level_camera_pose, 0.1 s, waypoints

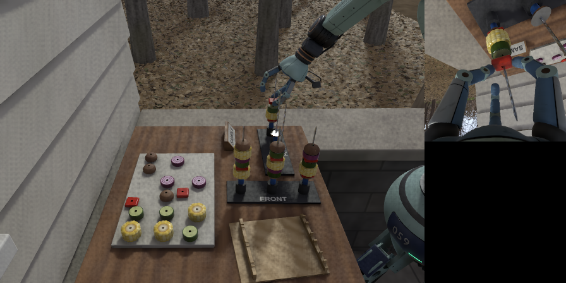R 202 499 995, -53 85 3, -67 -39 -63, 43, tips 0 -10 147, 35 21 147, -33 19 147. Base. Camera 656, -1 57 82, 100 1 0
R550625499447585503433461437043t500500500i500500500m500500500 B500500500

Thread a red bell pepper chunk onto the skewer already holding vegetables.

R550628499447585504433461437040t500501500i498498500 B501500500
